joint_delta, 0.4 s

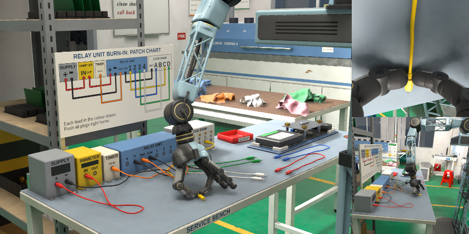R joints 6 87 28 102 110 -33 -4, 456 174 7, -32 -4 -95, -21 -97 12, 4, tips 0 -15 158, 30 113 167, 0 12 161, -30 112 167. Torso joints 850. Base. Camera -629 1091 571, 78 -59 -21, -61 -79 -1

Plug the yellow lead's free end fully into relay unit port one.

R489479508511520465511496t500507496i500488507m500488492r500487508 B500500500
